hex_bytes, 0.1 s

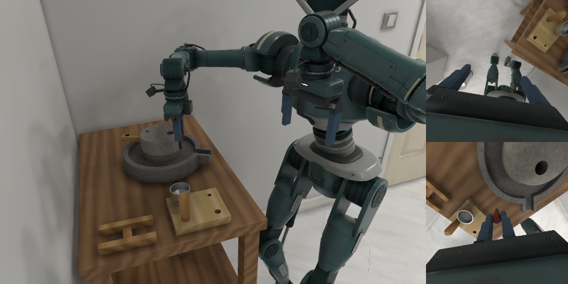R -118 482 908, 0 100 0, 18 0 98, 18. L 196 333 642, 0 100 0, -58 0 82, 110. Base. Camera 666, -1 49 87, 100 3 0

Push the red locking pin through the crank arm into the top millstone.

8F98B77CB800800800FF0800800800800800800000800800800
